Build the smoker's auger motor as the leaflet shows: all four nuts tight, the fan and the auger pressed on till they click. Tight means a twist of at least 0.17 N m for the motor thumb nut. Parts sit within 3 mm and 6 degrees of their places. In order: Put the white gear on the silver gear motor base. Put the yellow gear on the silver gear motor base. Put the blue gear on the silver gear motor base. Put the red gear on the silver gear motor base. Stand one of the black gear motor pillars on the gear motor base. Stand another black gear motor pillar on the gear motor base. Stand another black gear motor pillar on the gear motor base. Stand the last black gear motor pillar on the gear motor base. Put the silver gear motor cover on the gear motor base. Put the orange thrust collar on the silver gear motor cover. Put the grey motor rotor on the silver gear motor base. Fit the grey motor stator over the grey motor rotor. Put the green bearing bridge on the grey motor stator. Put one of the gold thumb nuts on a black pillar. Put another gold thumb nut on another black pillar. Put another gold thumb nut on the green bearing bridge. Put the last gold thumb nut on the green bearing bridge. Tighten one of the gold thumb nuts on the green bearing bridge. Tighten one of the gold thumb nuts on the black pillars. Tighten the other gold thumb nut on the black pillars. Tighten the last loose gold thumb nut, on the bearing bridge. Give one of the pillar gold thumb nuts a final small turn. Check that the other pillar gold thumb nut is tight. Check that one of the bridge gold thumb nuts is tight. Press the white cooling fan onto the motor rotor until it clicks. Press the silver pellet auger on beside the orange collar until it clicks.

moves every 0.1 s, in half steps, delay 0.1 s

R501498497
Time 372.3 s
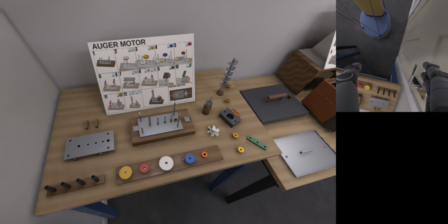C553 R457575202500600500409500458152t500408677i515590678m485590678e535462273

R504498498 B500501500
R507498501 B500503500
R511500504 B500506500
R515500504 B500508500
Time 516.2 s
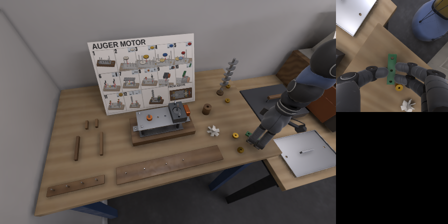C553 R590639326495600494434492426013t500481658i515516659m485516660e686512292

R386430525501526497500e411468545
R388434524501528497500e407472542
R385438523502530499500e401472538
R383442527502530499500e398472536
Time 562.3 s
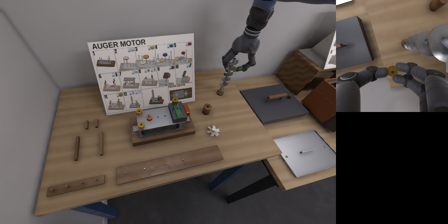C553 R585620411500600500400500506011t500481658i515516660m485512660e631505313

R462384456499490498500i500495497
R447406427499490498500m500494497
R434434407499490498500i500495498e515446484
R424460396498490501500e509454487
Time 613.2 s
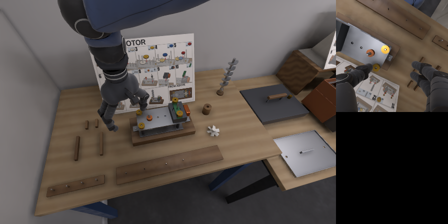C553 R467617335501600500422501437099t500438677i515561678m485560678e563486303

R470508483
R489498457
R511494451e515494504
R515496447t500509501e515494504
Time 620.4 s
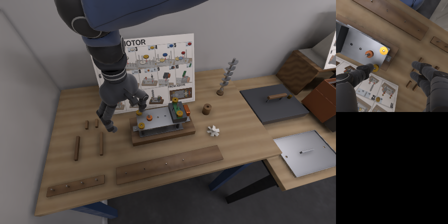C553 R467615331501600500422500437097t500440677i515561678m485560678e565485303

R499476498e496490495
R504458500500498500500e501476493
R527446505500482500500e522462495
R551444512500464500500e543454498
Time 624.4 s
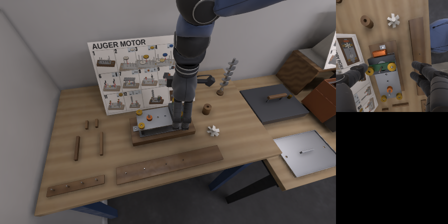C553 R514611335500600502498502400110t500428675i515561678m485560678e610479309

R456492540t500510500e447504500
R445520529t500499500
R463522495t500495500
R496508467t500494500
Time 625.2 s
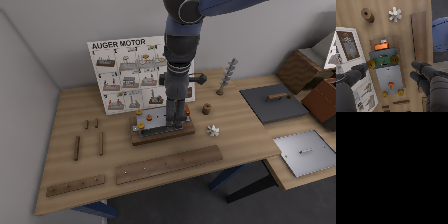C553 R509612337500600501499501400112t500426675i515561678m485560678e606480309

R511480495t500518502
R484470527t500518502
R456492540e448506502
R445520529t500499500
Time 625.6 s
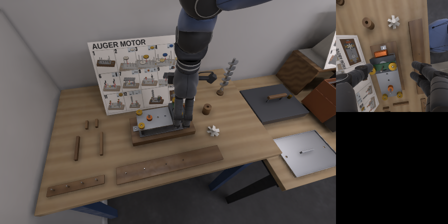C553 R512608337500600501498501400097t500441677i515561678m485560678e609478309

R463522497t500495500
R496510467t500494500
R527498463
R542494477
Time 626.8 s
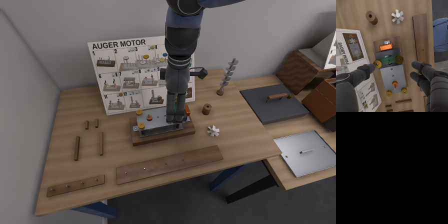C553 R506610341500600500498500400094t500444676i515561678m485560678e602480309

R526498466
R542494477
R546496475t500508501
R536496473t500514502
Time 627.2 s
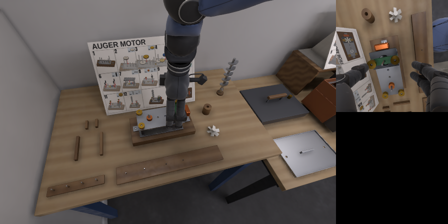C553 R509612337500600501499501400111t500427675i515561678m485560678e606480309

R511484495t500517502
R484472527t500517502e479490497
R456490540t500510501
R445518529t500499500
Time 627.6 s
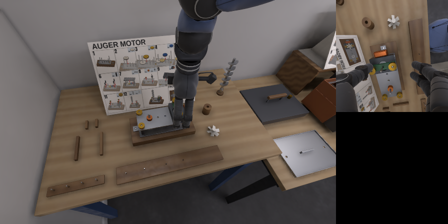C553 R512609337500600501498501400097t500441677i515561678m485560678e609478309

R465524496t500495499
R496510467t500494499
R526498466
R542494477
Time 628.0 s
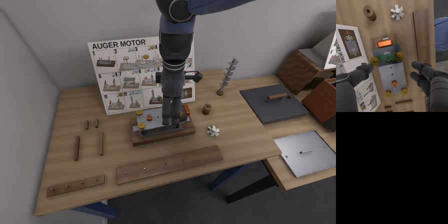C553 R505612339500600500498500400100t500438676i515561678m485560678e602481309

R547496477
R538496472t500514502
R511484495t500516502e504494498
R489470525t500516502
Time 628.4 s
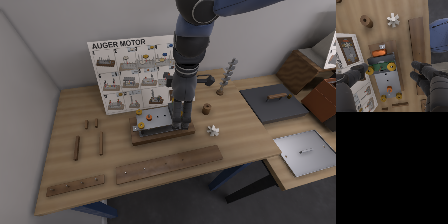C553 R514611335500600502498502400108t500429675i515561678m485560678e611479309

R486474526
Rt500499500
Rt500495500
Rt500494499
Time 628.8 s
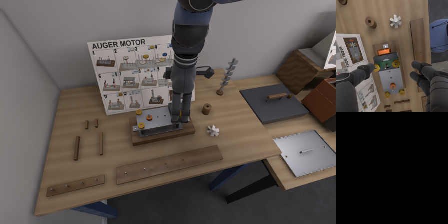C553 R512607339500600501498501400094t500444677i515561678m485560678e609477308

R498496496
hold
R482506504
R457522517
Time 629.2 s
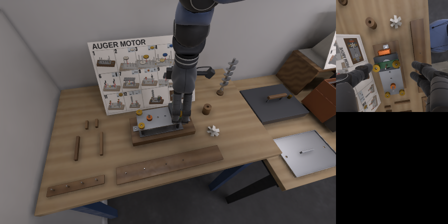C553 R512607339500600501498501400100t500438676i515561678m485560678e609477308

R456526509
R478514479
R509502463
R535494471
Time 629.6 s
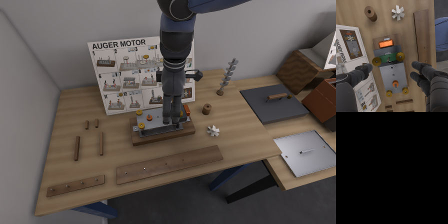C553 R505612340500600500498500400100t500438676i515561678m485560678e601481309

R547496479
R545498473t500512502e535498500
R524494485t500515502
R498476516t500515502
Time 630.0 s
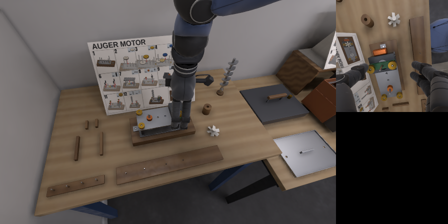C553 R513611335499600502498502400109t500429675i515561678m485560678e610479309

R471480537t500510501
R448506539t500502500
R453524513t500497500
R479514479t500495500
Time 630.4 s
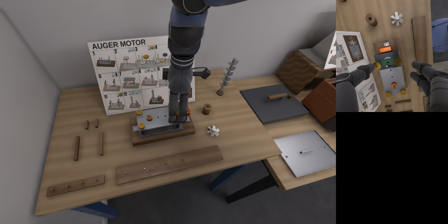C553 R508610341500600500498500400094t500443677i515561678m485560678e604480309

R511502462
R535496471e533496500
R547496479t500504500
R545498473t500511501
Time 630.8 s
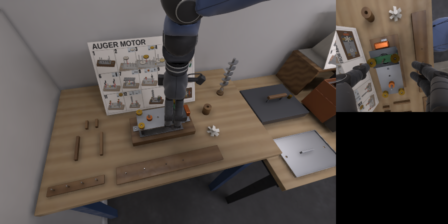C553 R508612337500600501499501400110t500428676i515561678m485560678e605480309

R526492484t500515501
R500476515t500516501
R471480537t500512500
R447506537t500501500
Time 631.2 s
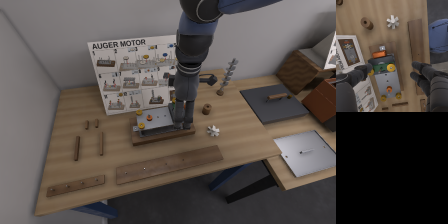C553 R513609336500600501498501400098t500440676i515561678m485560678e610478309

R451524513t500496500
R479516479e477510502
R511502462t500496500
R537494470t500498500
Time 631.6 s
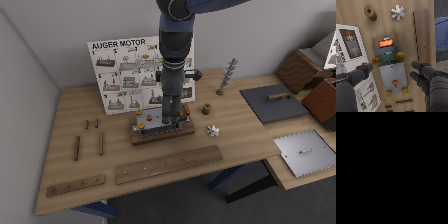C553 R505612340501600500498500400098t500440676i515561678m485560678e601481309

R547498479
R545500473t500511501
R525494487t500514502
R499478518t500514502
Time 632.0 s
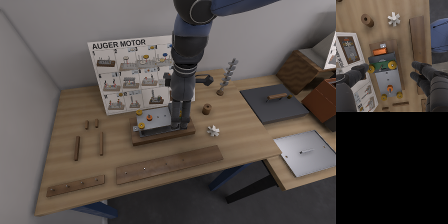C553 R513611335499600502498502400108t500429675i515561678m485560678e610479309

R473480537t500509501
R448506537t500501500
R453522513t500497500e443520504
R478516477t500495500
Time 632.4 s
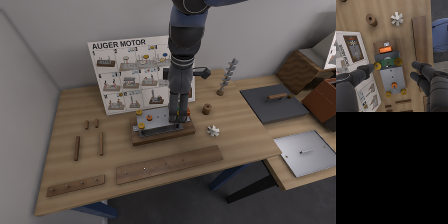C553 R508610341500600500498500400095t500443677i515561678m485560678e604480309

R511502462
R538496472
R547498479t500504500
R543500474t500511500
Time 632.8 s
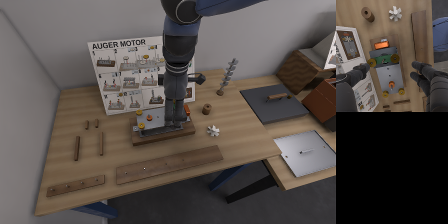C553 R508612337500600501499501400109t500429676i515561678m485560678e605480309

R524494485t500514501
R498476516t500515501
R473480537t500510501
R448506537t500501500e435512503
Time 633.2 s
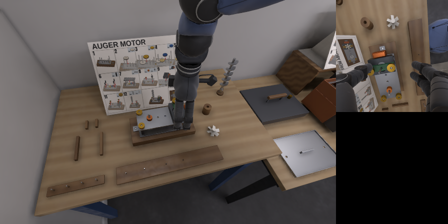C553 R513609336500600501498501400098t500440676i515561678m485560678e610479309

R453522513t500496500e443518504
R478514477t500495500
R513504461
R536496473
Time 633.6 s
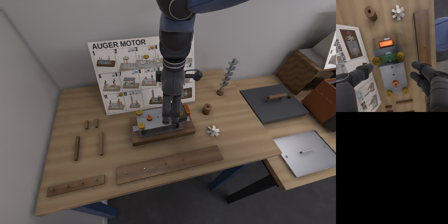C553 R505612340501600500498500400098t500440677i515561678m485560678e601481309

R546498479
R545500473t500510501
R526494486t500513501
R501478517t500513501
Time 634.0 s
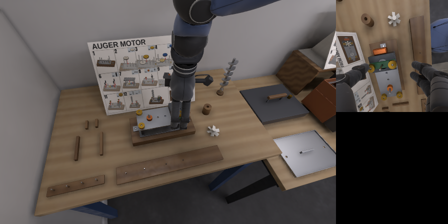C553 R512611335499600502499502400107t500430676i515561678m485560678e610479309

R471480537t500508501
R447506537t500501500e435514503
R453522513t500497500
R478514477t500496500
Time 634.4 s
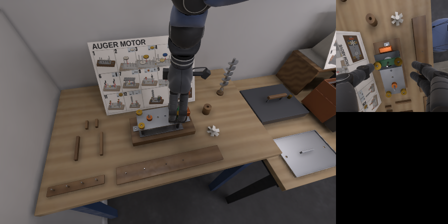C553 R508610341500600500498500400095t500443677i515561678m485560678e604480309

R513502461t500497500
R537496470
R547498479
R547506477t500508501
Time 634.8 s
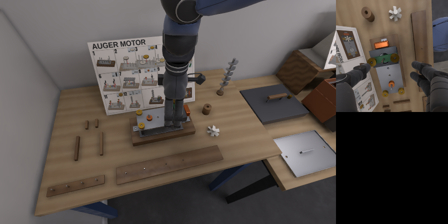C553 R507611337499600502499502400106t500432676i515561678m485560678e605480309

R525498491t500507501
R502480519t500508501
R473480537t500506500e462494498
R448504537t500501500e435510501
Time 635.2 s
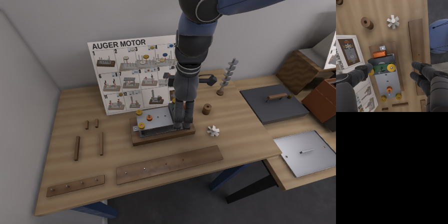C553 R513610336500600502498502400099t500439677i515561678m485560678e610479309

R450520512t500498500e443524506
R478516477t500497500
R514502463
R538496472
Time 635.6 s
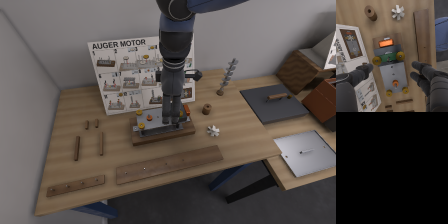C553 R505612340500600500498500400099t500439677i515561678m485560678e601481309

R547498479
R546504475t500508501
R526494486t500508501
R504472514t500508501
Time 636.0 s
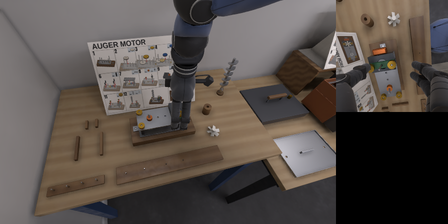C553 R512611335499600503499503400105t500433676i515561678m485560678e610479309

R491464524t500506500
R491474513t500501500
Rt500498500e490496498
Rt500497500
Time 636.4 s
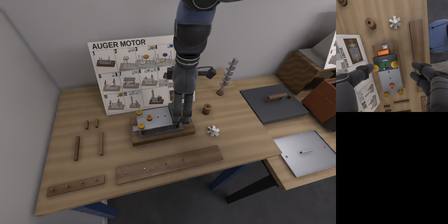C553 R512606338500600501498501400097t500441677i515561678m485560678e610478308

hold
hold
R499492498500506500500t500508500i500492500m500491500
R498484501500514500500t500512500i500489500m500488500
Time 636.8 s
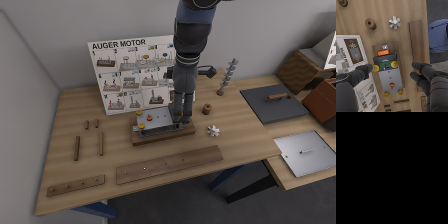C553 R513606338500600501498501400099t500438677i515561678m485560678e610477308

R497482508500526500500t500511500i500489500m500488500
R495486513500538500500t500507500i500488495m500488493
R496492515499544498500t500508493i500488489m500488487
R497494517499548498500t500510488i500488485m500487484
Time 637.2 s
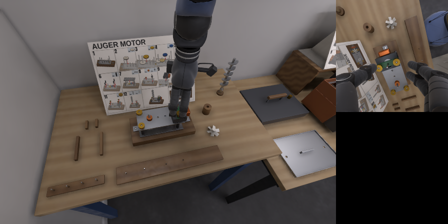C553 R512603340500600500479500402075t500450677i515548677m485546677e610477308

R494494516502550499500t500512483i500489486m500489488e492516506
R494494516502550499500t500511488i500489492m500489494e491512504
R496496515500548500500t500508493i500490497m500490498
R495500518500548500500i500494499m500494500
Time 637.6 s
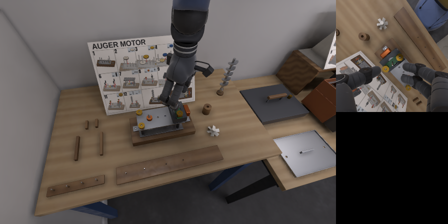C553 R511603344501600500445501416045t500464661i515532661m485531660e609480309

R495500518500548500500t500503500i500494500m500495500
R494502516502548499500t500505500i500495500m500496500
R496504515502546499500t500507500
R495506513500542500500
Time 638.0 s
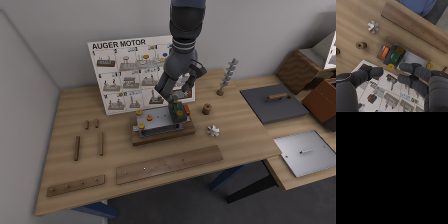C553 R511603349501600500419501442031t500470659i515524660m485523660e608484310

R497510508500530500500t500504500e491518504
R499516503500516500500t500499500i500499500m500499500
R497516499502508499500t500502498i500496498m500496498
R499518498t500500499i500498499m500499499
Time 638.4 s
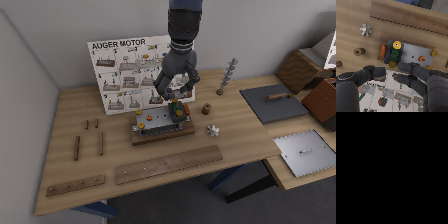C553 R510606351501600499407500462024t500475659i515522660m485521660e606488311

R498518496t500502500i500501500m500501500
R499518498t500501501i500502501
R499516498
R498516496
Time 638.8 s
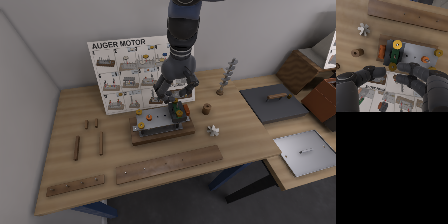C553 R510611351501600500407501463022t500476658i515521660m485521659e606491312

R500518496
R500520496
R499516498
R499510498
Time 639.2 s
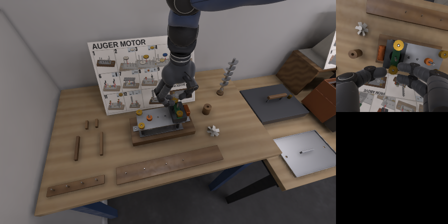C553 R510615351501600500407501463022t500477658i515521660m485521660e605493313

hold
hold
hold
R498498496t500505500i500495500m500496500
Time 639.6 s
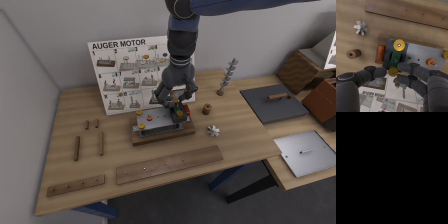C553 R510617351501600500407501463022t500477658i515521660m485521660e605494313

hold
Rt500505500i500495500m500495500
Rt500499500i500498500m500495500
Rt500498500i500500499
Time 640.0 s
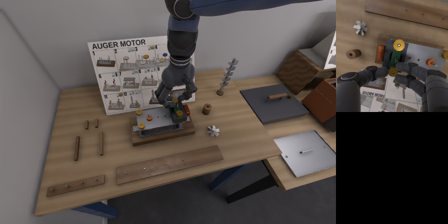C553 R510617351501600500407501463015t500480659i515518661m485517660e605495313

Rt500501499i500497499m500499500
Rt500508496i500493497m500496498
Rt500509496m500495497
Rt500510495i500492496m500494496
